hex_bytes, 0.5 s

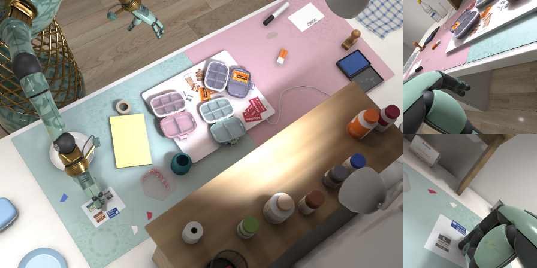R -44 1352 414, 30 93 -22, 42 -34 -84, 0, tips 18 37 68, 15 39 104, 5 37 62. L 47 1340 995, 0 100 0, -99 0 15, 81, tips 13 10 103, 18 -89 104, 3 -89 105. Camera 1363, 16 89 43, 98 -17 0

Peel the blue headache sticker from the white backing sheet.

80A7527BF800800800FFF8008008007F480980B800800800800800800800800800000800800800800800800800800800
